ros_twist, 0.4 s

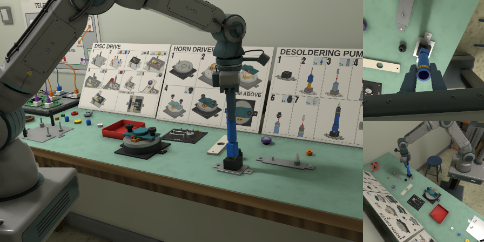R 312 -522 163, 0 0 -100, -100 -1 0, 24. Base. Camera -769 -611 518, 93 19 -32, 18 -98 -8

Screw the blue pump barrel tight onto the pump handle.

twist: {linear: {x: -0.003, y: 0.000, z: -0.001}, angular: {x: 0.00, y: 0.01, z: -2.20}}
gripper: {position: 0.016}
cmd_vel: {linear: {x: 0.000, y: 0.000}, angular: {z: 0.000}}
